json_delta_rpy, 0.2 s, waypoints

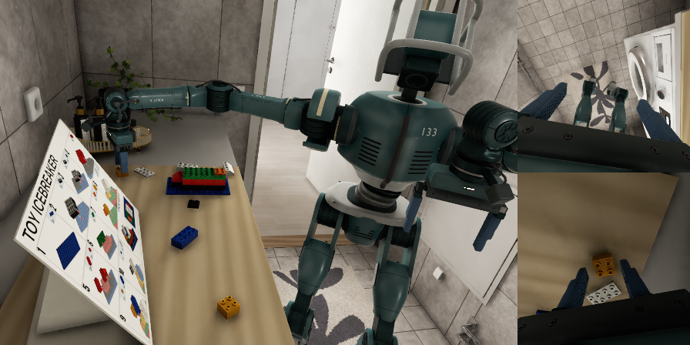R 232 -775 48, -1 0 -100, -60 -80 1, 50. L 438 79 222, 0 0 -100, 0 -100 0, 110. Base. Camera 1032 -122 562, -86 -23 -45, -31 94 12

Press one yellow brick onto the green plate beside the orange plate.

{"right": {"position": {"x": 0.4, "y": -0.5, "z": -13.6}, "rotation": {"roll": 0.0, "pitch": -0.1, "yaw": 0.0}}, "left": {"position": {"x": 0.1, "y": 0.1, "z": -0.1}}, "base": {"forward": 0.0, "left": -0.1, "turn_left": 0.0}}
